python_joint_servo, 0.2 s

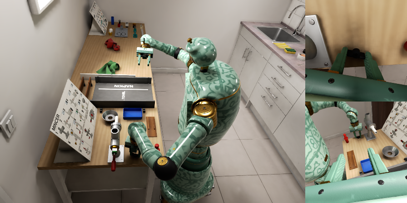R joints 49 68 -21 106 -68 95 -87, 426 -242 1122, -5 94 -34, 100 5 0, 50. L joints 82 61 -96 123 -137 91 -61, 396 259 826, 2 -1 -100, -99 14 -2, 37. Torso joints 284. Base. Camera 318 942 1811, 1 -76 -65, -99 -9 8
right.servo_j([0.863, 1.180, -0.371, 1.857, -1.188, 1.650, -1.523])
right.gripper.move(0.050)
left.servo_j([1.429, 1.062, -1.668, 2.144, -2.389, 1.597, -1.056])
left.gripper.move(0.037)
torso.move(0.284)
base.move(0.000, 0.000, 0.000)

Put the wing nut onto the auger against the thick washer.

right.servo_j([0.862, 1.181, -0.370, 1.857, -1.188, 1.649, -1.523])
left.servo_j([1.486, 1.091, -1.643, 2.213, -2.358, 1.666, -1.059])
left.gripper.move(0.027)
